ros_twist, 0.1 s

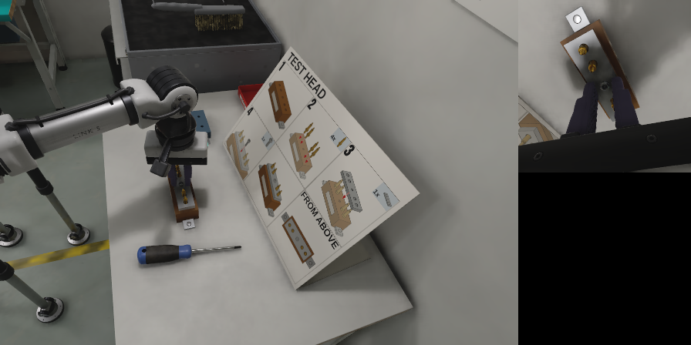R 689 -164 70, 0 -1 -100, -100 -4 0, 18. Camera 764 -583 617, 13 63 -77, 99 -5 13

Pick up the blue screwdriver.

twist: {linear: {x: -0.019, y: -0.026, z: 0.126}, angular: {x: 0.03, y: -0.13, z: -0.26}}
gripper: {position: 0.018}
